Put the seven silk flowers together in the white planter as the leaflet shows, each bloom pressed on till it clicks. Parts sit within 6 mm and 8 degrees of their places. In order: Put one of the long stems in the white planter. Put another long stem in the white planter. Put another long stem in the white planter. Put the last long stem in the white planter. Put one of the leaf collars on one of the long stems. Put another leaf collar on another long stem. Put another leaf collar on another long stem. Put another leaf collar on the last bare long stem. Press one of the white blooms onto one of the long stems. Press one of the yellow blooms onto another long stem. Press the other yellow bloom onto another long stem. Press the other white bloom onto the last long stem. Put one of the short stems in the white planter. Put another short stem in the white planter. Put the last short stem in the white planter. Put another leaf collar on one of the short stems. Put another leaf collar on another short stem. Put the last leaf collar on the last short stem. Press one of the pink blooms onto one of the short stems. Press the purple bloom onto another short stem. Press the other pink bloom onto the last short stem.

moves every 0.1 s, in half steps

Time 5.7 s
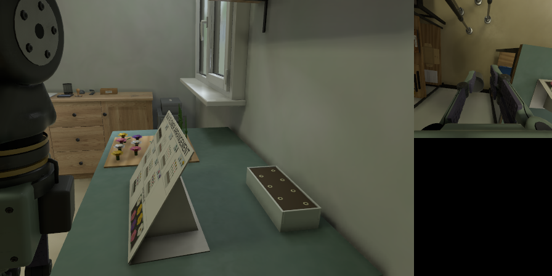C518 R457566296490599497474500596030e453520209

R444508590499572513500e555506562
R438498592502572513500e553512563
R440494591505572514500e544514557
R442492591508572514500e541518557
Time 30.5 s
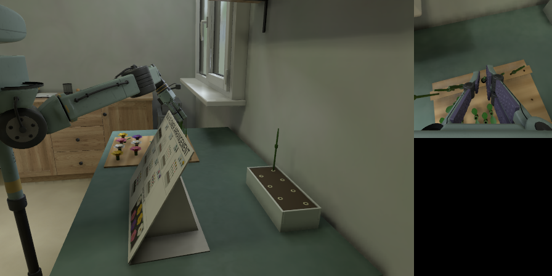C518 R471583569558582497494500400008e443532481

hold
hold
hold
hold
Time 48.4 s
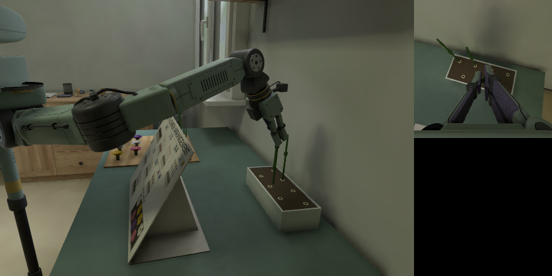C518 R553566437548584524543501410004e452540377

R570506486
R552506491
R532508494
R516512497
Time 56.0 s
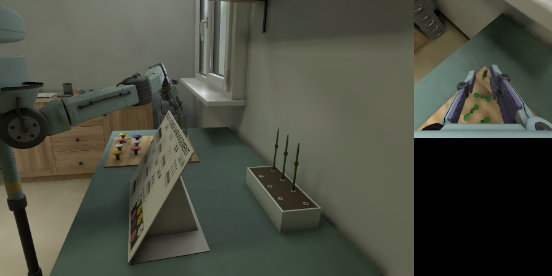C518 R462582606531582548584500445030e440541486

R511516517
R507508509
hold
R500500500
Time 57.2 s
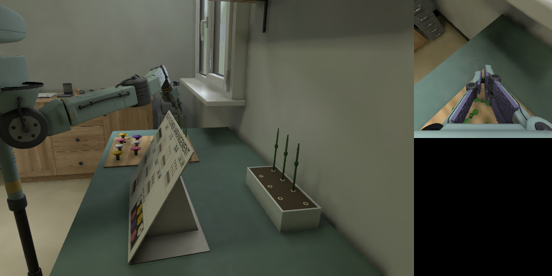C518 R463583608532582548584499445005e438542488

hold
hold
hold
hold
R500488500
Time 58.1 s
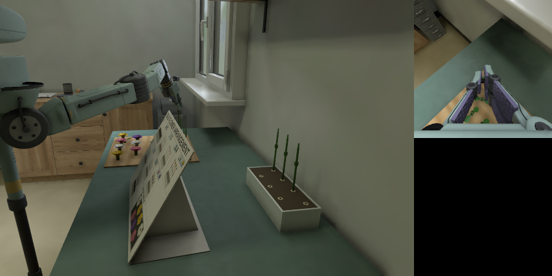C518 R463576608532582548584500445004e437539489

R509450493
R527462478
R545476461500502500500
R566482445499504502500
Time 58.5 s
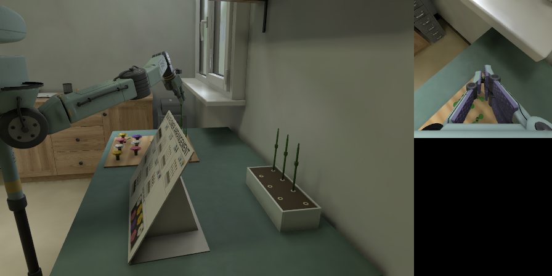C518 R469567603532582548583499445004e439535485

R576480433499506502500
R584480428500506500500
R584482428500508500500
R584482428499510502500
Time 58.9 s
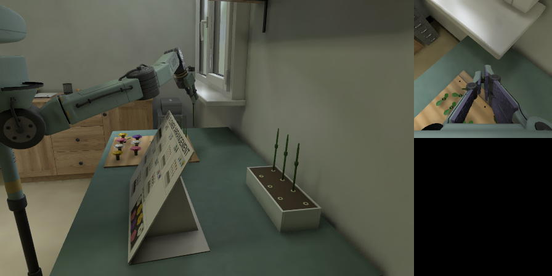C518 R487563588534582546580500441004e449533473

R580482428499512502500
R582484423498514499500
R576486421498514499500
R572488419500514500500
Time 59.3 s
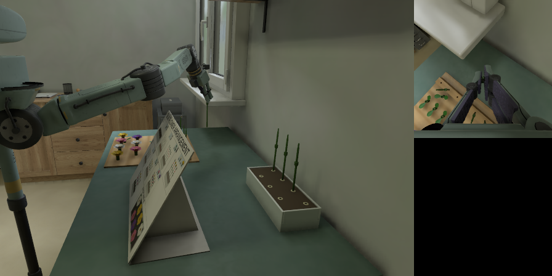C518 R504560572538582543574500433004e455531462

R573490413500516500500
R569494412500516500500e523502445
R565498410497516501500
R561500409497518501500
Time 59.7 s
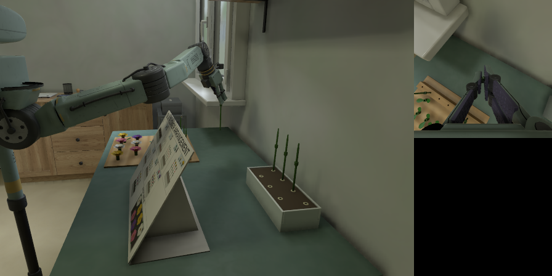C518 R519558553543582538566500425004e460531449

R561498405500518500500
R559500404500518500500
R558500406499518502500
R558500401499518502500
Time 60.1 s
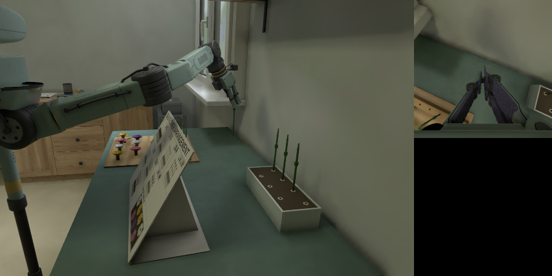C518 R533558532547582531555500416004e462530436

R551502403500518500500
R546504397498520499500
R541504394497518501500
R530504394499516502500
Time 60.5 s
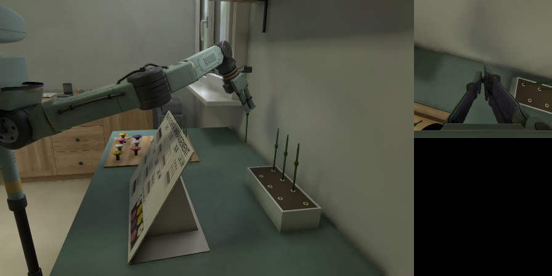C518 R542558513551583525544500410004e463530422

R525504392500516500500
R520506393500516500500
R518508388499516502500
R513508390499514502500
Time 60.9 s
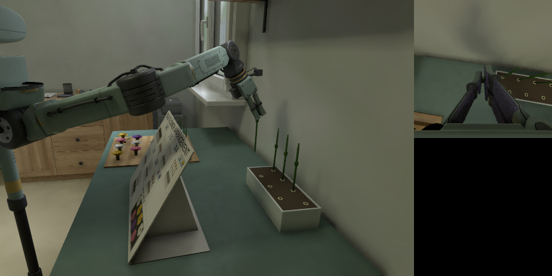C518 R548559490553582519534500406004e461530406

R513506388499514502500
R512506392499512502500e481510434
R513508390497510501500e478512435
R513508388498510499500e476512436
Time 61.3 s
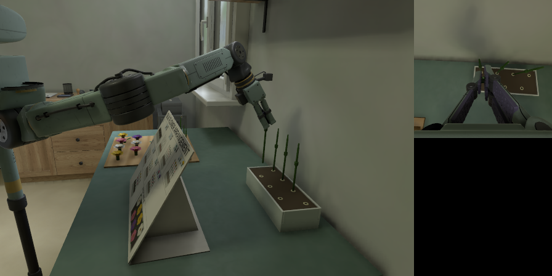C518 R551561465554583514524500403004e457532390

R512506392500508500500
R512508392499506502500
R514506393499504502500
R515506391
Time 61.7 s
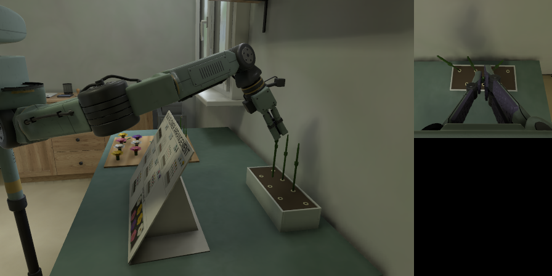C518 R554563438554583510519500402004e452534378

R513506390500502500500
R509508400
R509506419
R508504441
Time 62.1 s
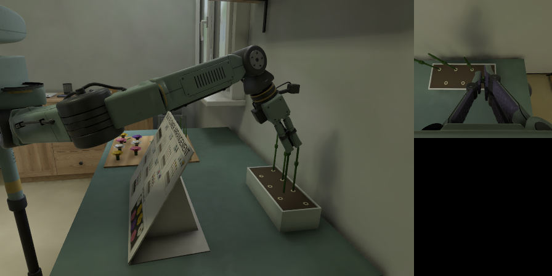C518 R557564419554583510518500402004e447537370

R504502463
R501500484
R500500494
hold
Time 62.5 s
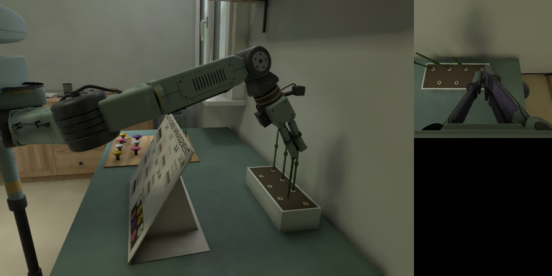C518 R558564412555583510518500402004e446538368

hold
hold
R511502504
R523502506
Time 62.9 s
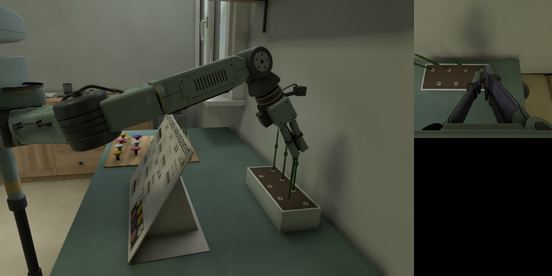C518 R559564412554583510518500402004e446538369

R540506512498500499500
R552508514
R550510513
R541510510
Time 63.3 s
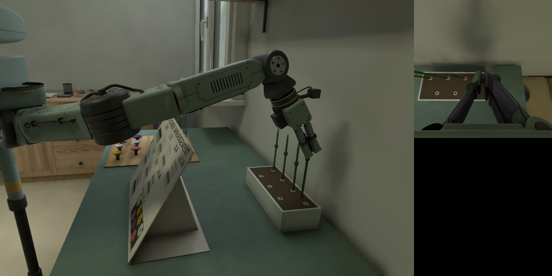C518 R569566415554584510518499402004e453538379

R526510505499500497500
R514512503
R506514502
R502516501
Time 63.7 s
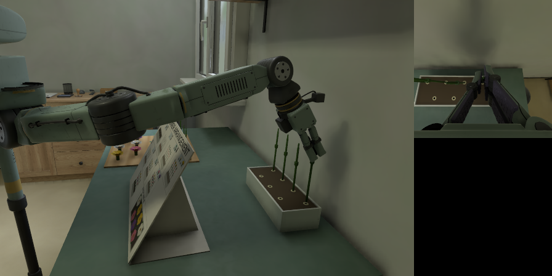C518 R572569416555583509518499402004e455540382

R500520500
R498522499
R500526500
R500528500
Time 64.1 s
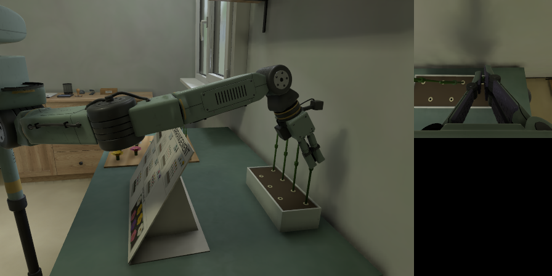C518 R572574416555583509518498402004e455542381

R500524500
R500520500
R500512500
hold
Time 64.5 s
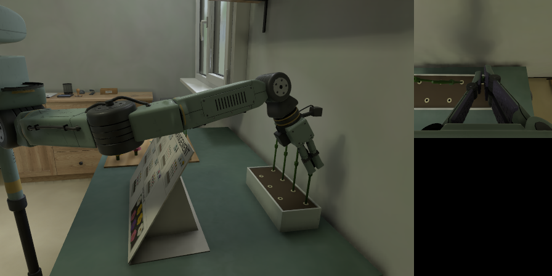C518 R572578416555583509518498402004e455544380

hold
R500502500500500500524
hold
hold
hold
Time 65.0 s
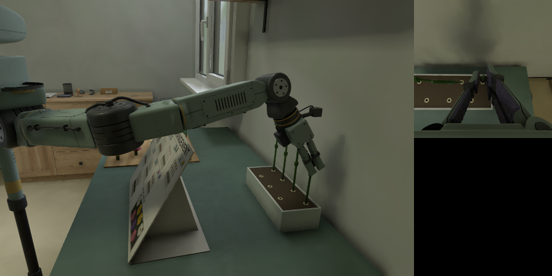C518 R572578416555583509518498402018e455544380

hold
hold
R496496501
R488488498
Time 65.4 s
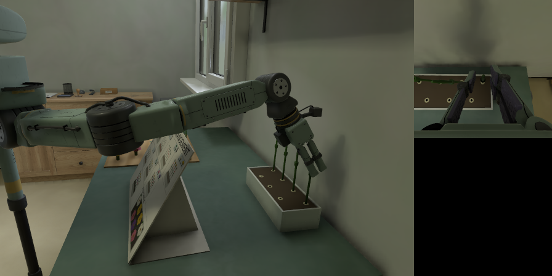C518 R572578416555583509518499402030e454544379

R477480494
R468472495
R461466495
R452462498
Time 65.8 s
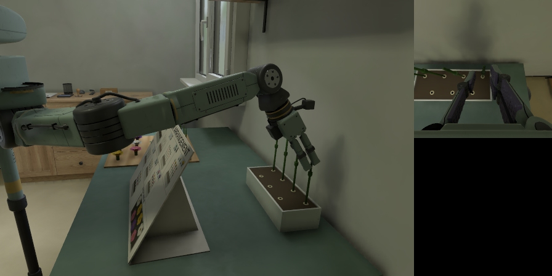C518 R565572415555583509518498402030e450541374

R449468512
R450482535
R452494559
R445500578
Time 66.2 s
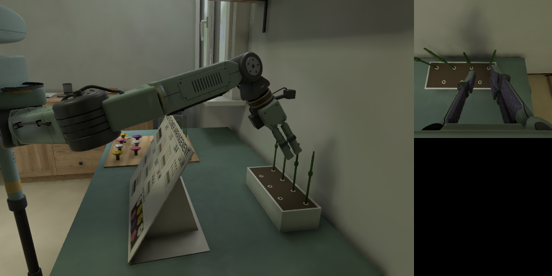C518 R554567422555583509518498402030e446537369

R440500587
R438500588
R438500588501500503500e511490517
R439502591
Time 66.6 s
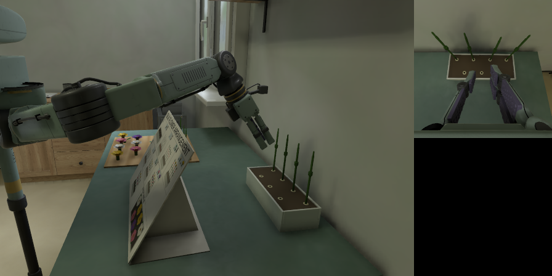C518 R542567438555583509518498402030e446534370

R439502591
R439500589499498502500
R438500588499498504500
R436500592
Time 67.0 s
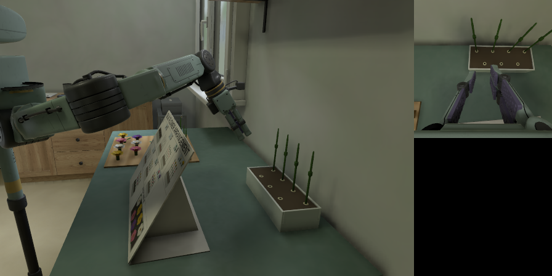C518 R526567460554583509519498402030e449531376

R439500589501500503500
R439500589
R438500587501500503500
R438500587
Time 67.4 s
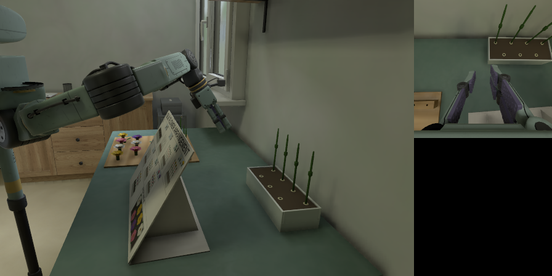C518 R513567479553584509518499402030e454526387

R439500589499498502500
R439502591499498502500
R437504590
R438508588501500503500e526512579
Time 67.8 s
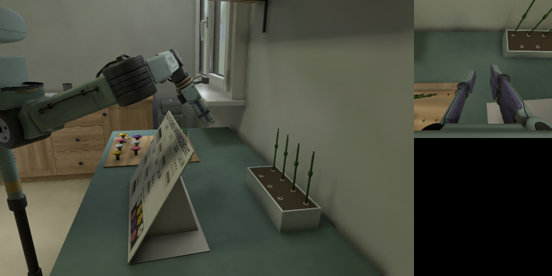C518 R499568498552585509519499402030e458523402

R438512588e529532582
R439518589501498503500e520524588
R440522587e510508588
R438524587499500502500
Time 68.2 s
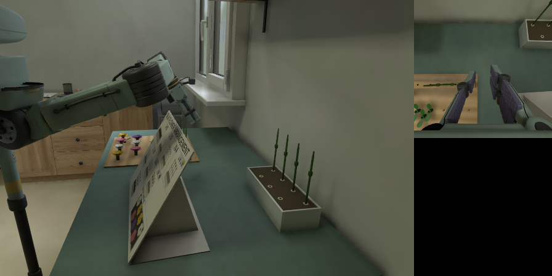C518 R485572517551585510519500402030e462527421

R441530583
R441534585
R442534581502498501500
R441534583
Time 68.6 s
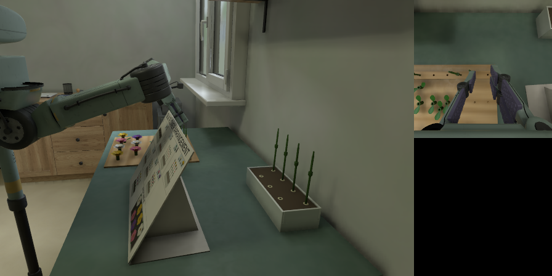C518 R472579535550586509519499402030e461529441

R441536583
R441536585501500503500e475514591
R441536583e468508586
R441536583e463514587
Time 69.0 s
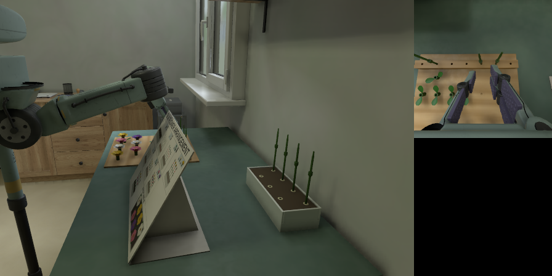C518 R461585551549586509519500402030e455532461

R441536585
R441534583
R440536583
R441534583
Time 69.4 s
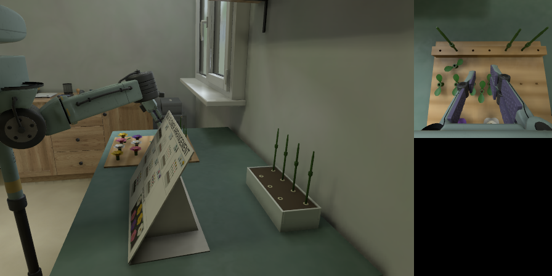C518 R446594572549587509519500402030e445537480

R445532578
R452528570
R465522553
R477514535
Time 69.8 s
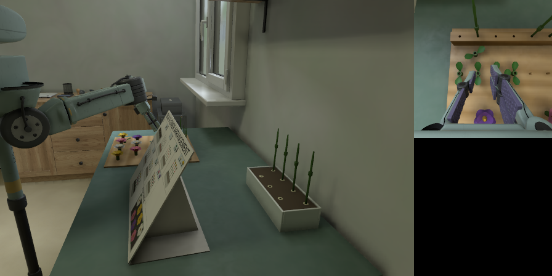C518 R435601586549587509519499402030e431543494

R487508519
R495504507
hold
R500500500
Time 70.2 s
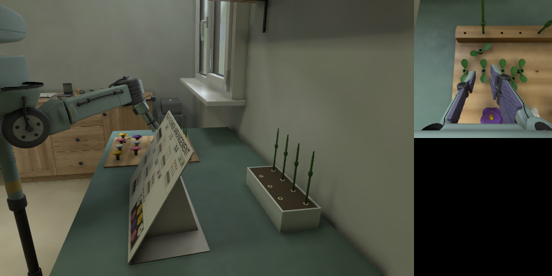C518 R433602589549586510519500402030e429544496

hold
hold
hold
R502510501500498500500
R503520499
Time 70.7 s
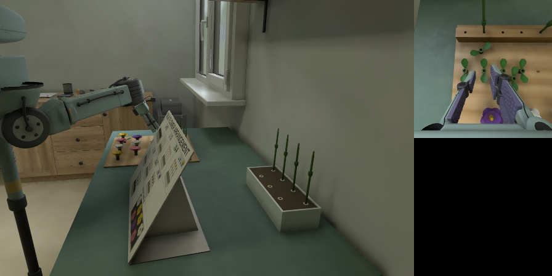C518 R434603589549586510520500402030e429544496

R503530499
R503534499
R501536498
R501534498
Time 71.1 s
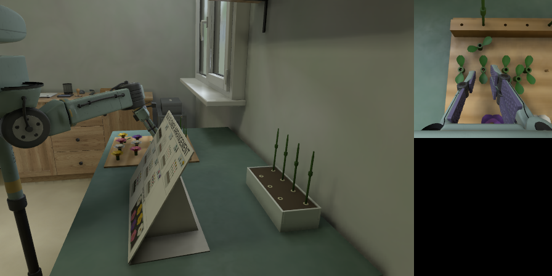C518 R434610589549586510520500402030e430547496

R500528500
R499522502
R500512500
hold
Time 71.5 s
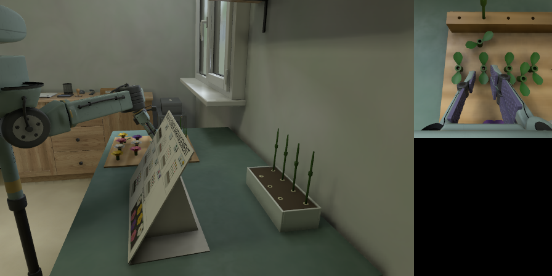C518 R434614589549586510520500402030e430550496

hold
hold
R500500500500500500486
hold
hold
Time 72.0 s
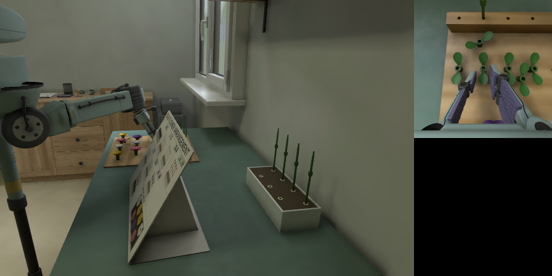C518 R434614589549586510520500402024e430550496

hold
hold
hold
hold
hold
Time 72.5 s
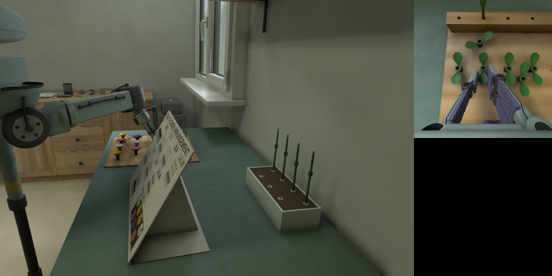C518 R434614589549586510520500402018e430550496

R500488500
R500474500
R501458498
R504450495
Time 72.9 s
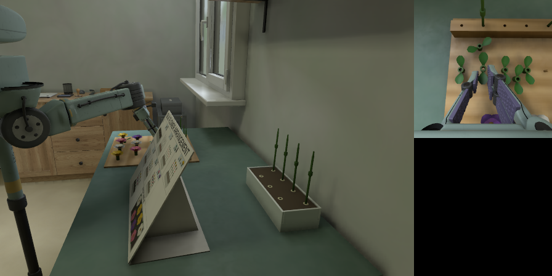C518 R434609588549586511521500402018e430547496

R520448479499498502500
R537448462499496502500
R551446446500494500500
R558442436500492500500
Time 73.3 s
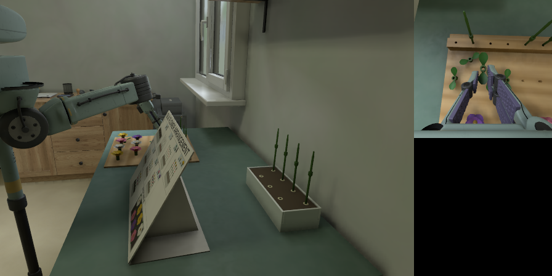C518 R443596579548587513524501403018e439540487

R562442431498488499500
R562442431498486499500
R562442431497484501500
R562442432499482502500
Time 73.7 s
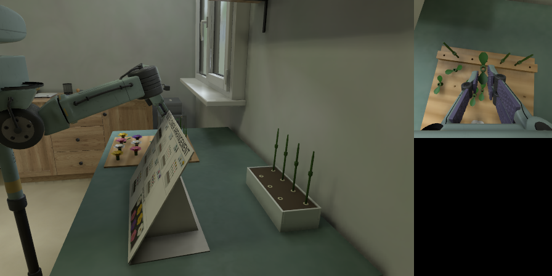C518 R455584566547587517534500406018e451531469

R562440432500482500500
R561442434498480499500
R562442432498478499500
R562444432499478502500
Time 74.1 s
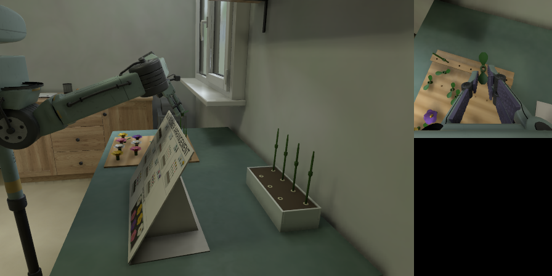C518 R470570550544586525550500413018e458526448

R565444429499476502500
R565448429500476500500
R565456427500478500500e511510413
R569464424500478500500
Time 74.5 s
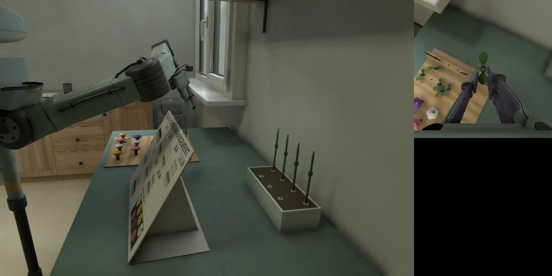C518 R484559534538587532564500423018e462525428

R571474423500478500500
R571482423498478499500
R573490417498480499500
R573496417500482500500
